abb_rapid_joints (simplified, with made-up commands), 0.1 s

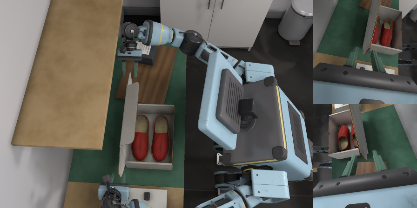R joints 136 36 -71 47 -57 98 -67, 660 -253 252, 1 70 -71, 100 0 2, 42. L joints 129 32 -53 49 -71 103 -63, 663 238 255, 3 -70 -71, -100 0 -3, 35. Torso joints 253. Base. Camera 450 458 1465, 5 -42 -91, -100 -5 -4
T_ROB_R: MoveAbsJ [135.5,35.7,-70.9,47.4,-57.3,98.4,-67.0], v10, fine, tool0;
T_ROB_R: g_MoveTo 42.1;
T_ROB_L: MoveAbsJ [129.1,31.9,-52.9,48.7,-71.2,102.5,-62.9], v10, fine, tool0;
T_ROB_L: g_MoveTo 35.1;
Set_torso [253.2];
Set_base [0.0,0.0,0.0];

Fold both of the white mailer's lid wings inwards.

T_ROB_R: MoveAbsJ [135.9,35.4,-72.3,52.2,-59.9,96.3,-64.1], v200, fine, tool0;
T_ROB_R: g_MoveTo 36.1;
T_ROB_L: MoveAbsJ [129.2,30.9,-54.7,52.3,-73.5,101.2,-59.7], v150, fine, tool0;
T_ROB_L: g_MoveTo 29.1;
Set_base [0.1,-0.2,0.0];
